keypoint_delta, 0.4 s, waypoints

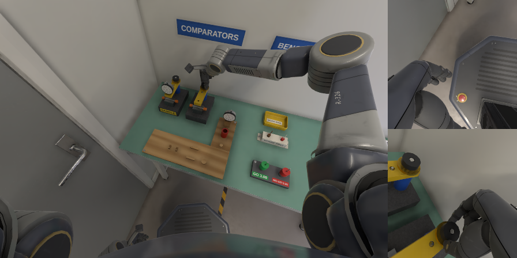R 49 527 580, 0 100 0, -22 0 98, 14, tips 9 26 124, 16 66 125, 7 45 63, -10 41 57, -22 42 51. L -210 918 -80, 58 74 -34, 51 -66 -55, 96, tips 15 12 123, 21 -106 124, 4 -106 125, -13 -107 122, -28 -104 102. Base. Head -4 58. Camera 1514, 0 85 53, 100 0 0

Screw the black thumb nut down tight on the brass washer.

R502500500492499514507499487t514530489i505470487m500500500r499502499l500500500 L500500500500500499500500500m500500500 E500500
